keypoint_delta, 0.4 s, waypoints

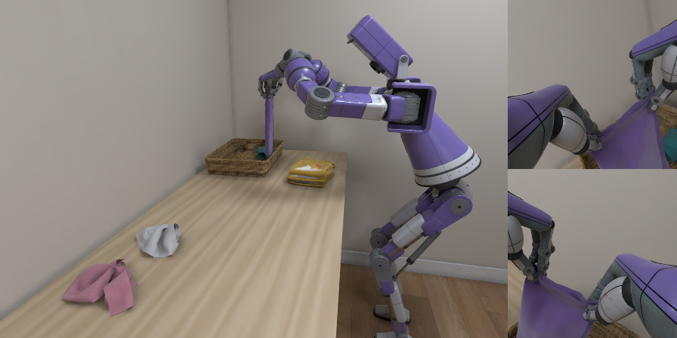R 86 149 1683, -27 94 -23, -96 -26 8, 0, tips 13 37 125, 17 50 125, 6 50 127, -13 47 122. L 58 149 1580, -11 94 33, 86 26 -44, 0, tips 15 -38 126, 20 -50 126, 5 -51 125, -12 -47 122. Base. Camera 1333, -1 30 95, 100 3 0

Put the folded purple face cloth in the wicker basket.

R439624513477498514478494514t504527490i503484494m499490495 L440625520475497500476494500t503474489i499514494m500507497 B500500500
